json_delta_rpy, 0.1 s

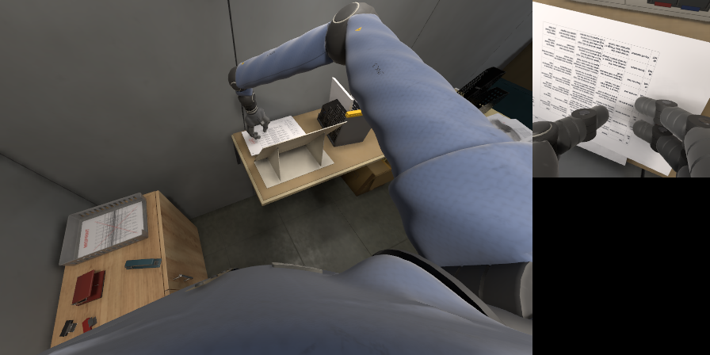R 928 -46 1010, 17 -23 -96, -43 86 -28, 29, tips 0 -26 176, 15 25 178, -15 25 178. Base. Head -5 56. Camera 131 -9 1729, 55 -5 -83, -9 -100 0

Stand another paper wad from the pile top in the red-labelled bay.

{"arm": {"position": {"x": -6.0, "y": 24.7, "z": 1.9}, "rotation": {"roll": -3.4, "pitch": -1.8, "yaw": 2.0}}, "base": {"forward": 0.0, "left": -0.2, "turn_left": 0.0}}
